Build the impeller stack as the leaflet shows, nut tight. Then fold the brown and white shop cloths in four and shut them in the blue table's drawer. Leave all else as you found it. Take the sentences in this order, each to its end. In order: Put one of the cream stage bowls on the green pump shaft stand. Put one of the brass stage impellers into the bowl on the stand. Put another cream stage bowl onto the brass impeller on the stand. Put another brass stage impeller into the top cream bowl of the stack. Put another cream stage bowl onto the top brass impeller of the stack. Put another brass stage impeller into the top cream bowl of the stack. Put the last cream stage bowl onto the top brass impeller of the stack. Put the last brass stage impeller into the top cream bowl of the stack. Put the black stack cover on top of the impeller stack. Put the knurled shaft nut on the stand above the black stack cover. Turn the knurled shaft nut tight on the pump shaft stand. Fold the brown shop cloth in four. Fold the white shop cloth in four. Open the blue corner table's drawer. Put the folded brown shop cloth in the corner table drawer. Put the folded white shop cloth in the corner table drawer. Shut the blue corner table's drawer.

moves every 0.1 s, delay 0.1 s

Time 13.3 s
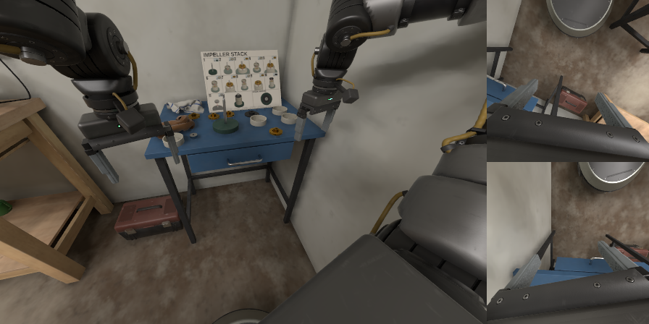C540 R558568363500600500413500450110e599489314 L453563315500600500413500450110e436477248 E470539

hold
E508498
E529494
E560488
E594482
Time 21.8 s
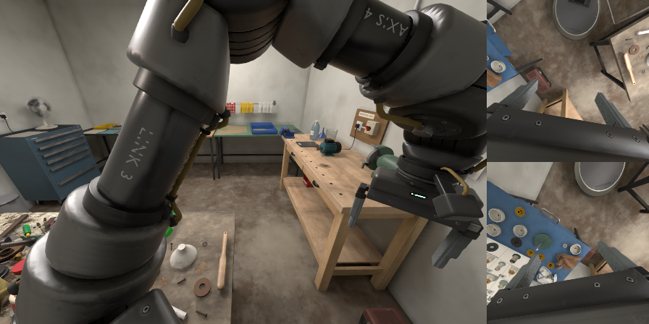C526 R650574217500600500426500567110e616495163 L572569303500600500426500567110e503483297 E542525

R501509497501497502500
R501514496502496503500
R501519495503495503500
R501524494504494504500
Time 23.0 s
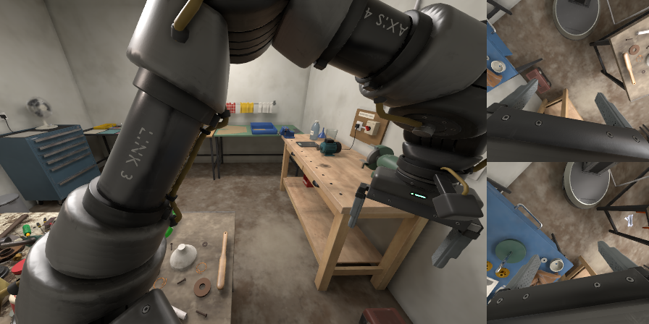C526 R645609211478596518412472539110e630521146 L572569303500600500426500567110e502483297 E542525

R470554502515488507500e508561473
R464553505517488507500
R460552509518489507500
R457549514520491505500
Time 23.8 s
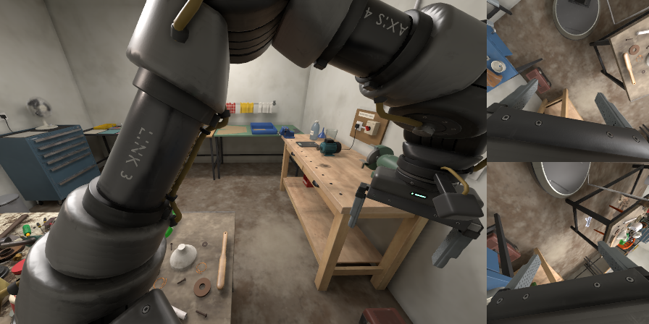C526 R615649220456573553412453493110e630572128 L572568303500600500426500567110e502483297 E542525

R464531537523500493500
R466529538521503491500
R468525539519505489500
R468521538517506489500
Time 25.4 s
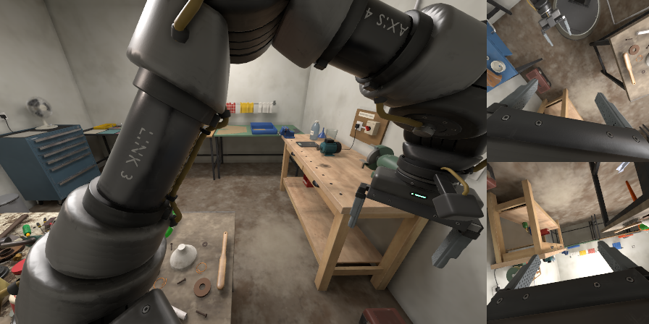C526 R565667274501543590400500502110e557650147 L572569303500600500426500567110e503483297 E542525

R478491519
R479490517498501500500
R481491515
R484491513498500500500
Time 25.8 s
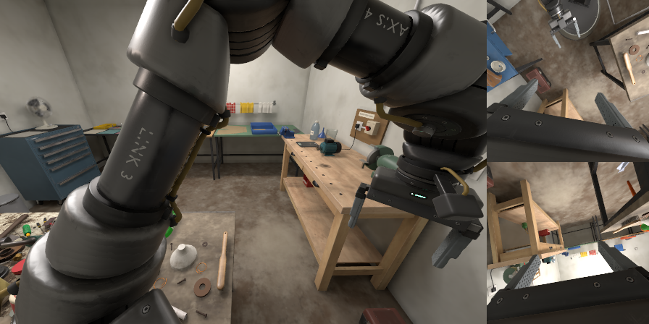C526 R556664282503545589400501503110e542653157 L572569303500600500426500567110e503483297 E542525

R487492511
R490492509499500501500
R491494507
R494496505
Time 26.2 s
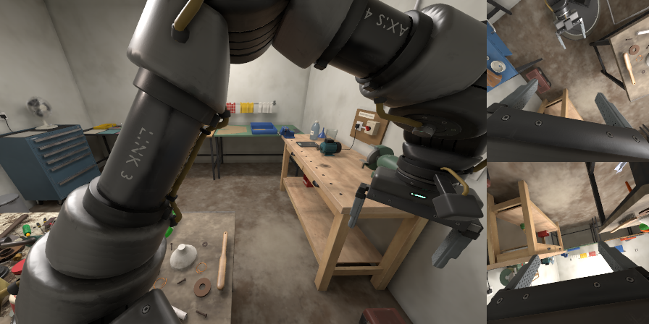C526 R551661286503547588400500503110e532653163 L572569302500600500426500567110e503483297 E542525

R497498502499499500500
hold
R500500500500500500500
R500500500
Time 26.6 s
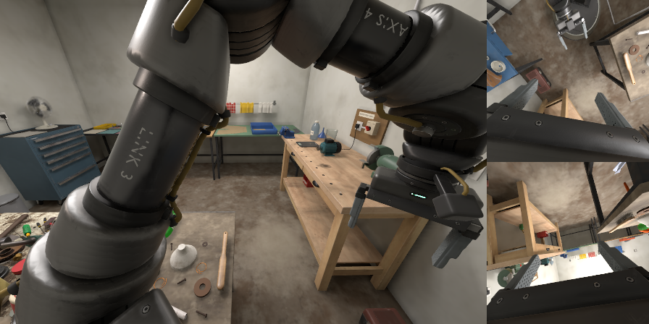C526 R550660287502547588400500502110e531653165 L572569302500600500426500567110e503483297 E542525

hold
hold
hold
hold
B500500495
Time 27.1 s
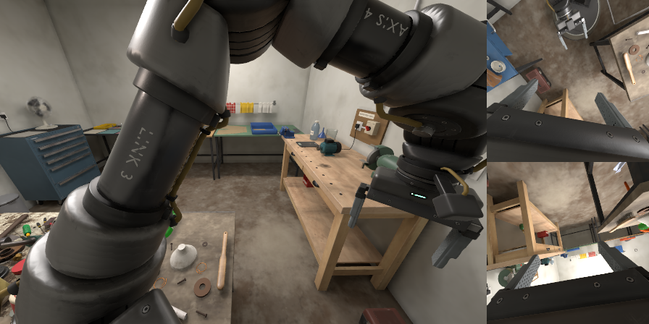C526 R550660287502547588400500503110e530652165 L572569302500600500426500567110e503483297 E542525

B500500487
B500500477
L501500499 B500500469
R501500499 B500500461
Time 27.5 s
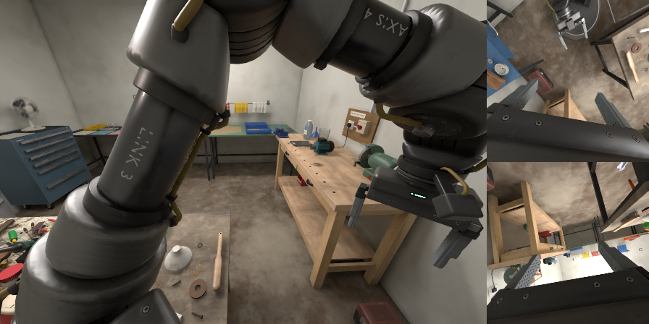C526 R550660287502547588400500503110e531652166 L572569302500600500426500567110e502483297 E542525

L501500499 B500500454
B500500447
B500500440
B500500434
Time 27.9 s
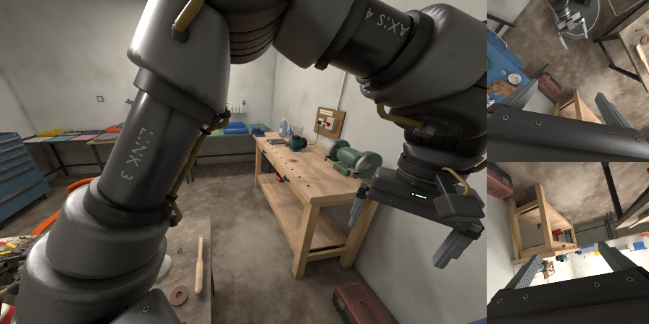C526 R550660287502547588400500503110e531652166 L572569302500600500426500567110e501483297 E542525

L501500499 B500500429
B500500424
B500500422
B500500419
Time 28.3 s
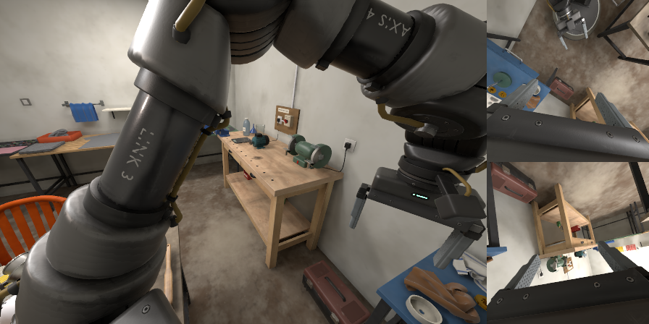C526 R550660287502547588400500503110e531653166 L572569302500600500426500567110e501483297 E542525

R500500500 B500500415
B500500415
B500500415
B500500417
